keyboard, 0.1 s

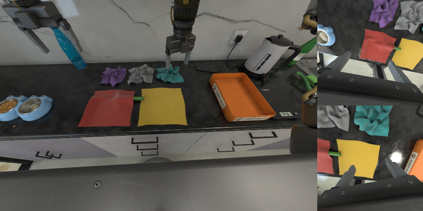R 89 311 452, 0 100 0, 92 0 39, 88. L -351 203 385, 0 100 0, 100 0 5, 110. Base. Head -3 56. Camera 518, 0 83 56, 100 0 0

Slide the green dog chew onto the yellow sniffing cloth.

R> a16 f5 s4 q4 x6
